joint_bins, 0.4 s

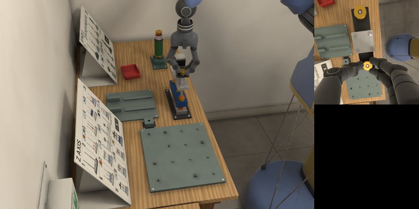R joints 131 33 -121 116 -69 28 0, 677 -155 231, -1 1 -100, -98 19 1, 14, tips 0 -19 175, 15 16 177, -15 17 177. Torso joints 555. Base. Camera 961 933 976, -12 -76 -64, -99 16 0

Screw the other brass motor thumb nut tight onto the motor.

123 130 135 127 121 127 224 1 128 130 127 128 127 128 128 126 128 127 128 128 128
